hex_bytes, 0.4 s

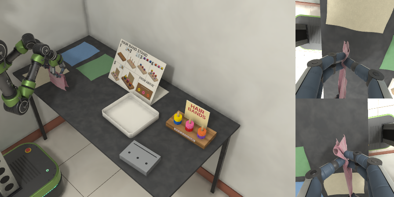R -569 1247 1541, 0 100 0, -73 0 -68, 0, tips 0 -6 142, 12 7 145, -12 9 145. L -668 1247 1635, 0 100 0, 69 0 72, 0, tips 0 6 142, 12 -6 144, -12 -6 144. Base. Camera 2214, 0 69 73, 100 0 0

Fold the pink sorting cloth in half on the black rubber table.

80B856815800800800FFF8008008008008008008008008007FC7A28157F07EB7E4FFF800800800800800800800800800800800800
